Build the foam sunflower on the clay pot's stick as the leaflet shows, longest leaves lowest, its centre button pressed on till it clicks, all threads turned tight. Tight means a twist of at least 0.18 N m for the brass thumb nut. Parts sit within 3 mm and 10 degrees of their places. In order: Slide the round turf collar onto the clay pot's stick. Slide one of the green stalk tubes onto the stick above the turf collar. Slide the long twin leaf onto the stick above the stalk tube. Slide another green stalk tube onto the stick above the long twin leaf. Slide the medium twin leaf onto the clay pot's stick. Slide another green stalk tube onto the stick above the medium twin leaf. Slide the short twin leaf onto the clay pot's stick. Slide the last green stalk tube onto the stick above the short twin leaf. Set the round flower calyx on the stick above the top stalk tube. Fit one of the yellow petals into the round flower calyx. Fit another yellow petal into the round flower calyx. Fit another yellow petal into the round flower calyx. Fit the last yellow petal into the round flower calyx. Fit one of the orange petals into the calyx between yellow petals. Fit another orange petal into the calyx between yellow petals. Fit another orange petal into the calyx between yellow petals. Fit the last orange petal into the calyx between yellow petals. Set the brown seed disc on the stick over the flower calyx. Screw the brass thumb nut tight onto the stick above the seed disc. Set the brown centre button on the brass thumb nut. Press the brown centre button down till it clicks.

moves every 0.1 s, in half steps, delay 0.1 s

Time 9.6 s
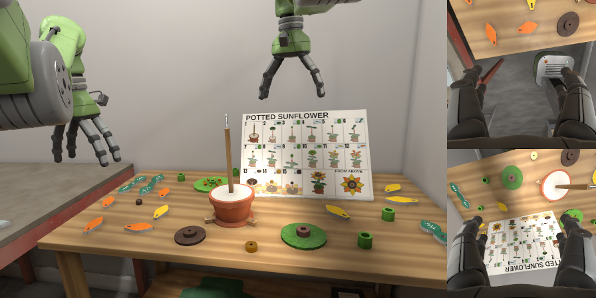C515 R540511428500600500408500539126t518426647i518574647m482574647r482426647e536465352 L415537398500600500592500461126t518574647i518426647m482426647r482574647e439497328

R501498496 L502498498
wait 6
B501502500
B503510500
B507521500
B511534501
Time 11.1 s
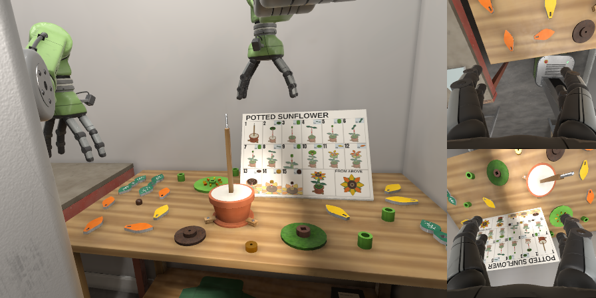C515 R524512443500600500408500539126t518426647i518574647m482574647r482426647e522465365 L398538413500600500592500461126t518574647i518426647m482426647r482574647e425497341

Le500516502 B517553501
B515547501
B513539501
B509528500
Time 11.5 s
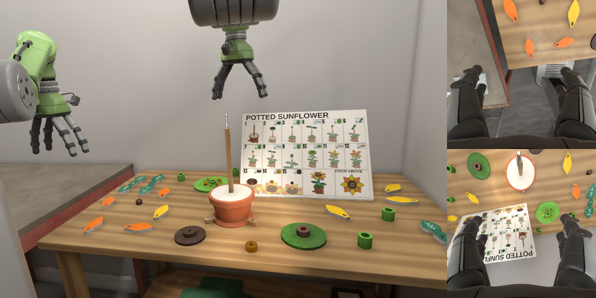C515 R506511457500600500408500539126t518426647i518574647m482574647r482426647e505465380 L381538427500600500592500461126t518574647i518426647m482426647r482574647e408498355

B505517500
hold
R507496491
hold
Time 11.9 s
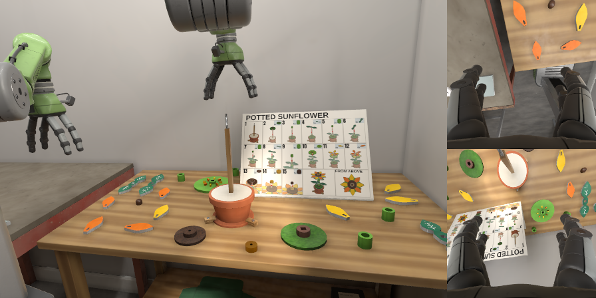C515 R501512462500600500408500539126t518426647i518574647m482574647r482426647e499465385 L376538431500600500592500461126t518574647i518426647m482426647r482574647e401498360

hold
hold
hold
hold
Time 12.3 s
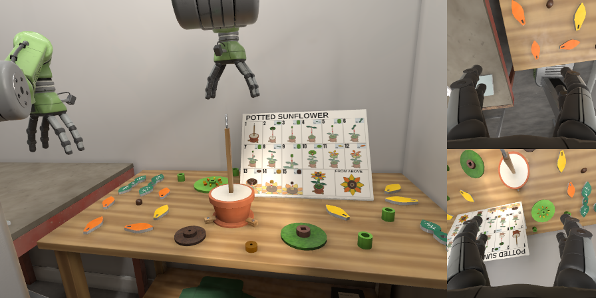C515 R502511461500600500408500539126t518426647i518574647m482574647r482426647e499465385 L377537430500600500592500461126t518574647i518426647m482426647r482574647e401498361

hold
hold
hold
R501498496 E499500
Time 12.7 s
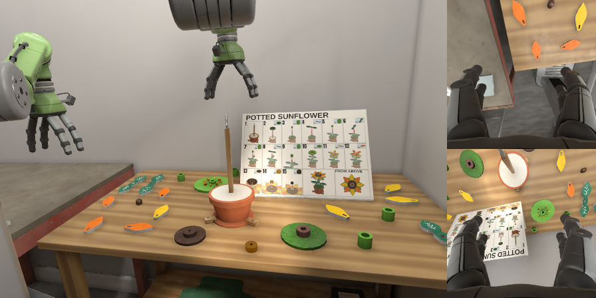C515 R502511461500600500408500539126t518426647i518574647m482574647r482426647e498465385 L377537430500600500592500461126t518574647i518426647m482426647r482574647e401498361

E485499
E461497
E439495
E434494
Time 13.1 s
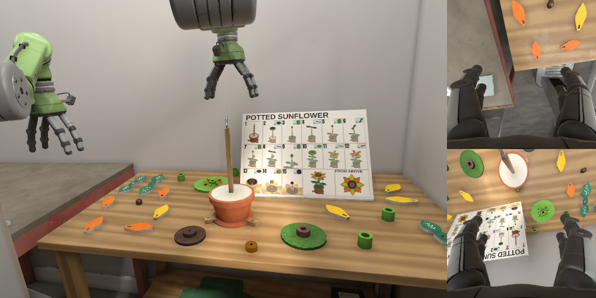C515 R502511461500600500408500539126t518426647i518574647m482574647r482426647e498465385 L377537431500600500592500461126t518574647i518426647m482426647r482574647e401498361

E452495
hold
hold
hold
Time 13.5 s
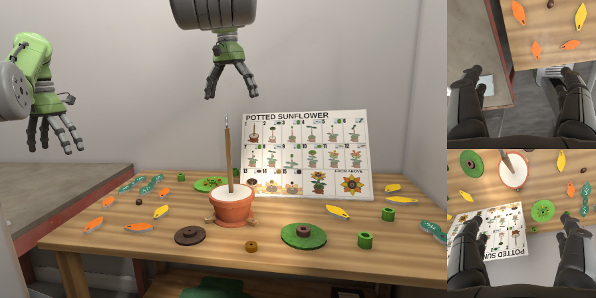C515 R502511461500600500408500539126t518426647i518574647m482574647r482426647e498465385 L377537430500600500592500461126t518574647i518426647m482426647r482574647e401498361

hold
hold
hold
R508510485504504498500t500503500i500498500m500498500r500502500
R516524473507508497500t500508500i500492500m500492500r500508500
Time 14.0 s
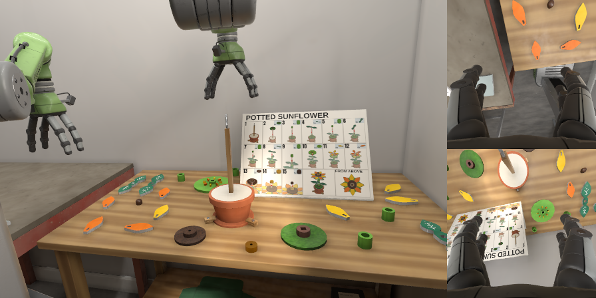C515 R502511461500600500408500539126t518426647i518574647m482574647r482426647e498465385 L377537430500600500592500461126t518574647i518426647m482426647r482574647e401498361

R522534463509510496500t500512500i500488500m500488500r500512500
R524534462509510496500t500510500i500489500m500489500r500511500
R526538461509510496500t500508500i500489500m500489500r500511500
R525540459511512495500t500506500i500489500m500489500r500511500
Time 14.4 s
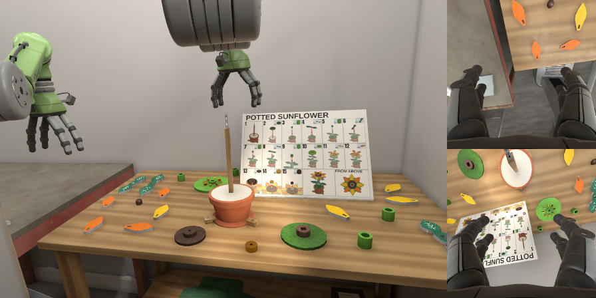C515 R506518455503600506411500545106t518439647i518561647m482561647r482439647e499475377 L377537430500600500592500461126t518574647i518426647m482426647r482574647e401498361

R525542459510512493500t500505500i500489500m500489500r500511500
R526544457510512493500t500505500i500489500m500489500r500511500
R526544457510514493500t500507500i500489500m500489500r500511500
R528546456512514492500t500508500i500489500m500489500r500511500
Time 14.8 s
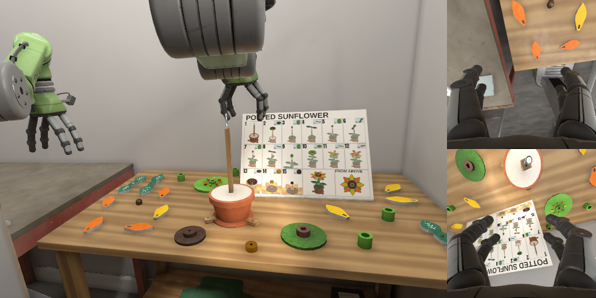C515 R511527447508599514415500553085t518446647i518547647m482547647r482453647e500487366 L377537430500600500592500461126t518574647i518426647m482426647r482574647e401498361

R528546456512514492500t500509500i500489500m500489500r500511500
R529548453512514492500t500509500i500490500m500490500r500510500
R531552450511514490500t500509500i500495500m500495500r500505500
R534558446512516488500t500509500i500496500m500496500r500504500
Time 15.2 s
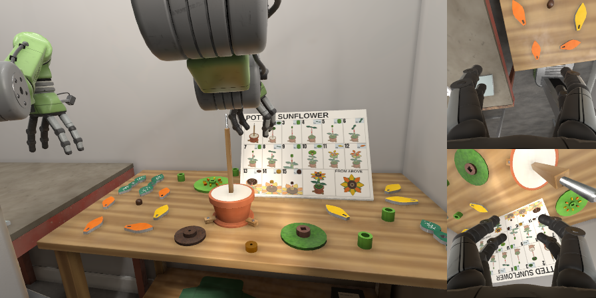C515 R517537438515597521421499561062t518457647i518535647m482535647r482465647e500499354 L377537430500600500592500461126t518574647i518426647m482426647r482574647e401498361

R539568437514520487500t500500499i500497499m500497499r500503499
R544576428516522483500t500509498i500483496m500483496r500517496
R547584422518524482500t500503500i500499500m500499500r500501500
R547584422517524481500t500505501
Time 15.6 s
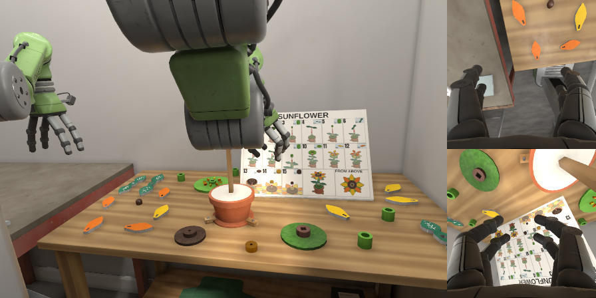C515 R526551425528592528430500572044t518465646i518525645m482525645r482475645e498510336 L377537430500600500592500461126t518574647i518426647m482426647r482574647e401498361

R549584421515524480500t500501501
R548584424515524480500
R545582428515524480500
R542574434513522481500
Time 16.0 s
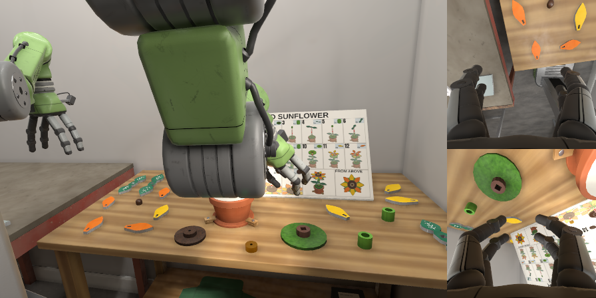C515 R537569410545584531444500583048t518468647i518531647m482531647r482469647e496517317 L377537430500600500592500461126t518574647i518426647m482426647r482574647e401498361

R532558445510516484500
R523540460506510488500
R512522479504506494500
hold
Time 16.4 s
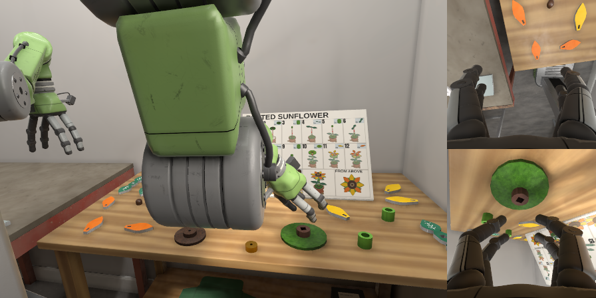C515 R543579400556577530452500588048t518468647i518532647m482532647r482468647e494519307 L377537430500600500592500461126t518574647i518426647m482426647r482574647e401498361

hold
hold
R500512500
R500528500499500498500
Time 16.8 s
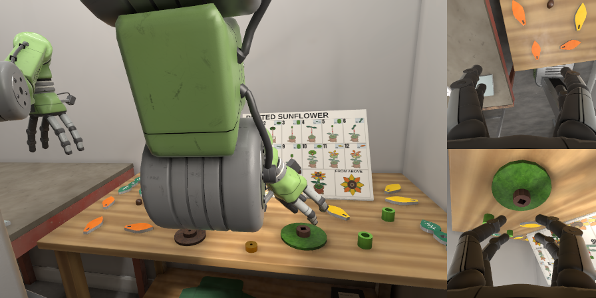C515 R543580400556577531453499588048t518468647i518532647m482532647r482468647e494519306 L377537430500600500592500461126t518574647i518426647m482426647r482574647e401498361

R500538500
R500540500
R500536500
R499532498
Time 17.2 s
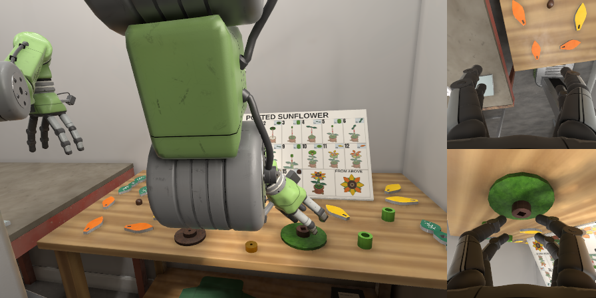C515 R543588400557576530453500588048t518468647i518532647m482532647r482468647e494520308 L377537430500600500592500461126t518574647i518426647m482426647r482574647e401498361

R497518499
hold
hold
hold
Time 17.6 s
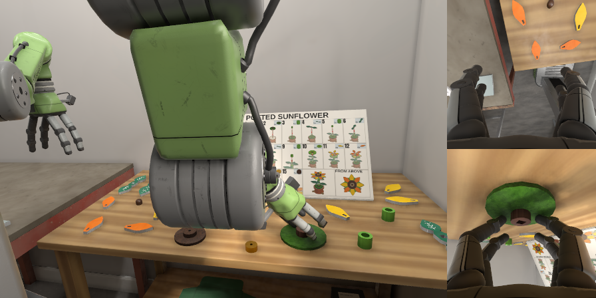C515 R543591401557576531453500588047t518468647i518531646m482532647r482468647e494521309 L377537430500600500592500461126t518574647i518426647m482426647r482574647e401498361

Ri500502500
Rt500503500i500498500m500497500r500503500
Rt500509500i500492500m500491500r500509500
Rt500507500i500495500m500494500r500506500
Rt500507498i500490498m500491498r500509498
Rt500512496i500482495m500483495r500517495
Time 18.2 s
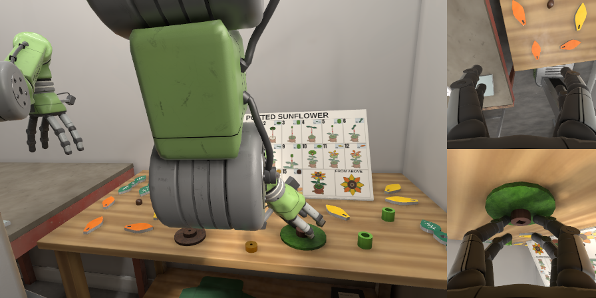C515 R543591401557576530453500588037t518474647i518527646m482525647r482475647e494521309 L377537430500600500592500461126t518574647i518426647m482426647r482574647e401498361

Rt500514495i500478493m500479493r500521493
R501498497t500510497i500485496m500488496r500512496
R501480497t500511497i500484495m500494498r500506498
R499460498t500510497i500487496m500501500r500499500
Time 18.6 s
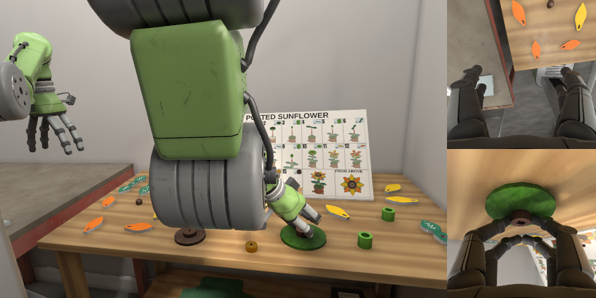C515 R543591400557577530453500588028t518477646i518521645m482507641r482493641e494521309 L377537430500600500592500461126t518574647i518426647m482426647r482574647e401498361

R495436503t500506499i500493499m500506503r500494503
R488422508500502500500t500505499i500494499m500507503r500493503
R477410517500506500500i500493498
R467406524500508500500t500506498i500490497m500501500r500499500
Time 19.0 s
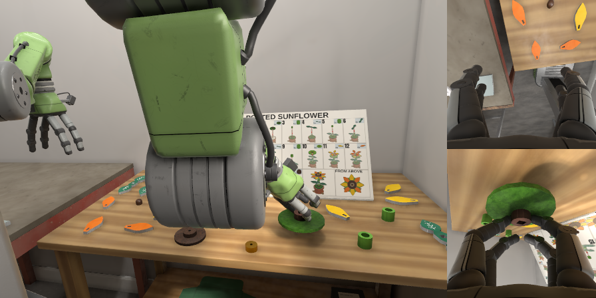C515 R541577401557577530454500589029t518477646i518522646m482513644r482487644e494519307 L377537430500600500592500461126t518574647i518426647m482426647r482574647e401498361

R461400530500508500500t500508497i500488496m500497498r500503498
R457398531500508500500t500509497i500486496m500495498r500505498
R457396531500508500500t500511497i500484495m500494498r500506498
R457398531500508500500t500512496i500482494m500494498r500506498
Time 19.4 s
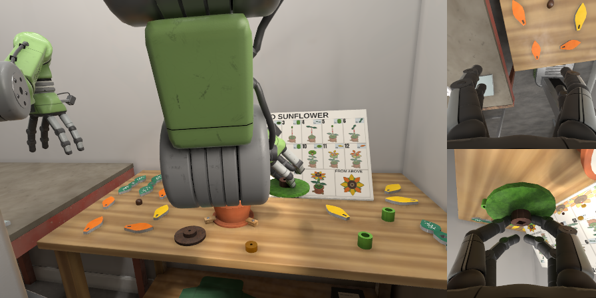C515 R533557407559576527458500591028t518478646i518522646m482510642r482490642e495517312 L377537430500600500592500461126t518574647i518426647m482426647r482574647e401498361

R457398531500508500500
R459400530499508498500t500515495i500480493m500494498r500506498
R460404528499508498500
R464414526500508500500
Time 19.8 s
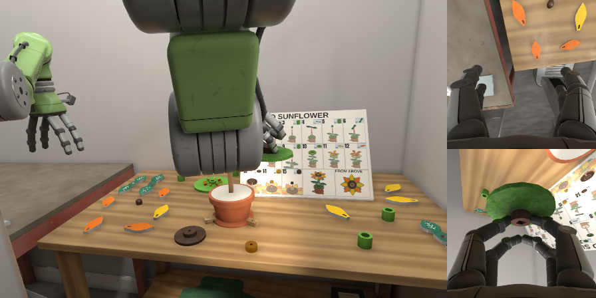C515 R525537414560576524463500593027t518478646i518521646m482506641r482494641e494513324 L377537430500600500592500461126t518574647i518426647m482426647r482574647e401498361

R470428521500506500500
R475438516500506500500
R479448512t500510497i500485496m500501501r500499501
R480450514500504500500t500506499i500490498m500506503r500494503
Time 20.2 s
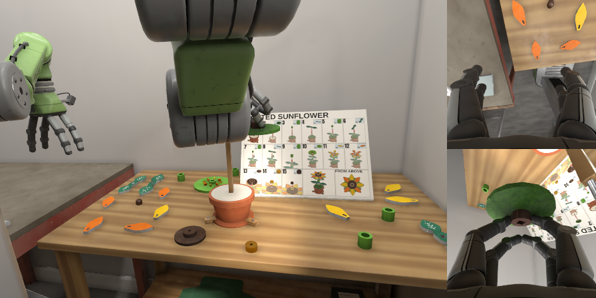C515 R518523418561576522467500594027t518478646i518522646m482506641r482494642e492507334 L377537430500600500592500461126t518574647i518426647m482426647r482574647e401498361

R478444515500504500500
R476440516500506500500i500490497
R478460515i500491497m500503500r500497500
R486488509t500506498i500492498m500503500r500498500
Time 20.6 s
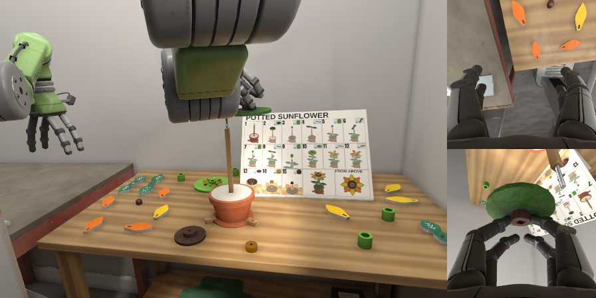C515 R514512421562576520470500595029t518477647i518522647m482512644r482488644e489500341 L377537430500600500592500461126t518574647i518426647m482426647r482574647e401498361

R495502503500502500500i500493498r500498500
Rt500507498i500491497m500501500r500499500e501488493
Ri500490497m500499500r500501500e502488495
Rt500507498m500498500
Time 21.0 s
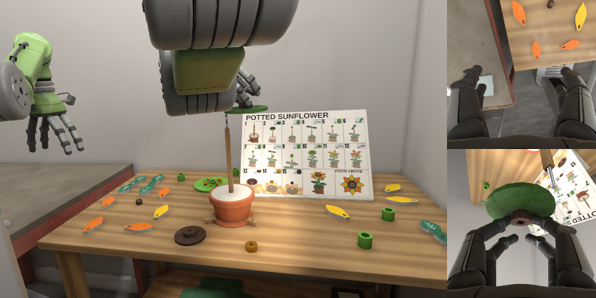C515 R512512423562576519471501596029t518478647i518522647m482514644r482486644e489498343 L377537430500600500592500461126t518574647i518426647m482426647r482574647e401498361

hold
R497500499
R482498509501500502500
R465498519
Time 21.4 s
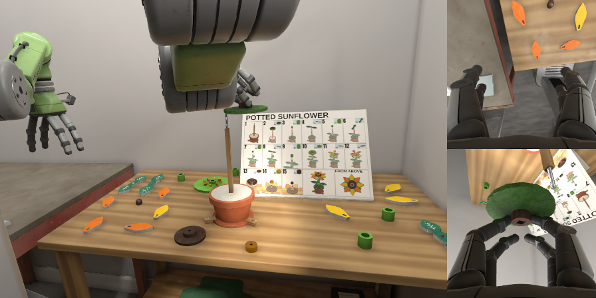C515 R512512423562576519471500596029t518478647i518522646m482512644r482488644e489497343 L377537430500600500592500461126t518574647i518426647m482426647r482574647e401498361

R452500529501498502500
R448500531
R458500524
R473502513503500501500t500508497i500488496m500498499r500502499
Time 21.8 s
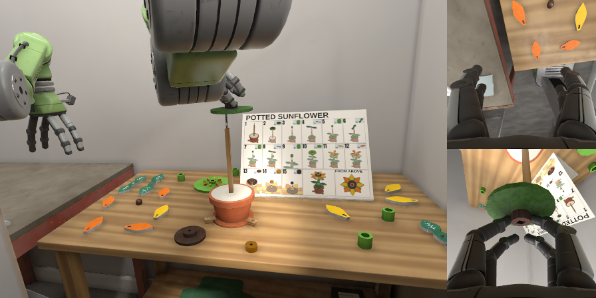C515 R502512429562576519470500596029t518478647i518522646m482512644r482488644e485495348 L377537430500600500592500461126t518574647i518426647m482426647r482574647e401498361

R488512503t500507498i500490497m500501500r500499500
R497520499m500501500
R503538496501498502500m500501500r500499500
R503550496
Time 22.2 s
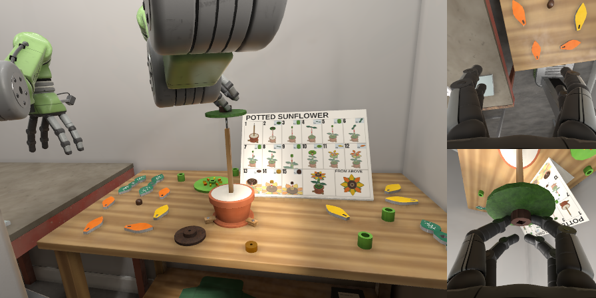C515 R500515430561576520470499596029t518478647i518522646m482512644r482487644e483496350 L377537430500600500592500461126t518574647i518426647m482426647r482574647e401498361

R501548497
R499532498
R501520497
R501512497
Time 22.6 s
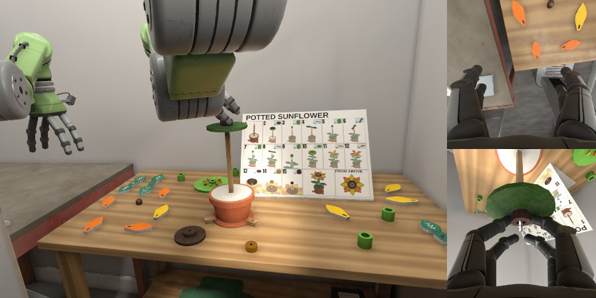C515 R500524431561577520470499595029t518478647i518522646m482512644r482488644e484500348 L377537430500600500592500461126t518574647i518426647m482426647r482574647e401498361

R500508496
Rt500509497i500488496m500498499r500503499
R502500499t500508498i500490497m500499500r500501500
hold
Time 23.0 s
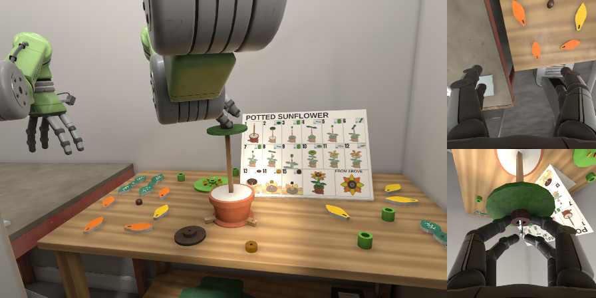C515 R500525430561577520470499595028t518477647i518522646m482512643r482489643e484501348 L377537430500600500592500461126t518574647i518426647m482426647r482574647e401498361

R501502497m500501501r500499501
R501518497
R501540497
R501562497
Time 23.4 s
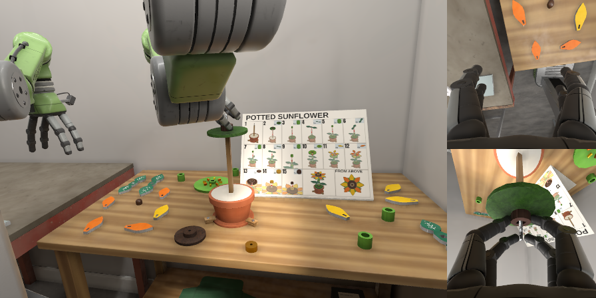C515 R500528430561577520470499595028t518477647i518522646m482512644r482488644e484502348 L377537430500600500592500461126t518574647i518426647m482426647r482574647e401498361

R501572497
R501576497t500507498i500491498m500501500r500499500
R501578497i500490497m500500499r500500499
R501578497t500506498i499492498m500501500r500499500
